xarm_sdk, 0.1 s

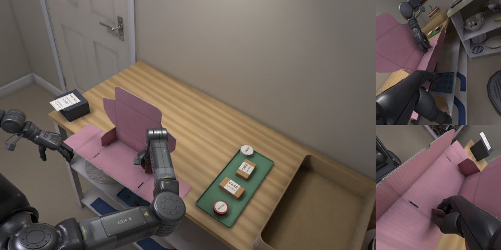R 528 -113 891, 14 -37 -92, 2 93 -37, 14, tips 21 56 117, 22 72 124, 1 97 123, -13 107 121, -28 103 103. L 325 221 887, 4 -7 -100, -59 81 -8, 88, tips 15 4 125, 24 -98 126, 6 -98 125, -10 -40 66, -21 -39 60. Base. Camera -51 -589 1893, 62 36 -70, 58 -81 9
right.set_servo_cartesian([527.9, -113.2, 891.3, -158.2, 7.7, -178.1])
right.set_gripper_position(122)
right.move_thumb(21.2, 55.8, 116.7)
right.move_index(21.9, 72.2, 123.8)
right.move_middle(1.1, 96.8, 122.8)
right.move_ring(-12.7, 107.4, 121.1)
right.move_little(-27.5, 103.0, 103.0)
left.set_servo_cartesian([324.6, 221.3, 887.2, -175.5, -0.1, -143.9])
left.set_gripper_position(777)
left.move_thumb(15.0, 4.4, 124.7)
left.move_index(23.9, -98.5, 125.7)
left.move_middle(6.4, -98.2, 125.0)
left.move_ring(-10.2, -40.1, 65.8)
left.move_little(-21.2, -39.1, 60.0)
base.move(0.0, 0.0, 0.0)

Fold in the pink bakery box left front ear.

right.set_servo_cartesian([525.7, -120.4, 874.6, -154.9, 6.0, -178.0])
right.set_gripper_position(0)
right.move_thumb(20.2, 66.7, 109.7)
right.move_index(21.9, 66.1, 122.8)
right.move_middle(4.0, 100.8, 122.9)
right.move_ring(-12.6, 106.7, 121.7)
right.move_little(-27.9, 103.7, 102.5)
left.set_servo_cartesian([355.0, 228.0, 903.9, -174.0, 0.0, -135.9])
left.set_gripper_position(707)
left.move_thumb(14.9, 1.3, 124.6)
left.move_index(23.9, -94.5, 125.7)
left.move_middle(6.3, -93.1, 125.0)
left.move_ring(-10.3, -40.1, 65.7)
left.move_little(-20.9, -39.1, 59.9)
base.move(0.0, 0.1, 0.0)
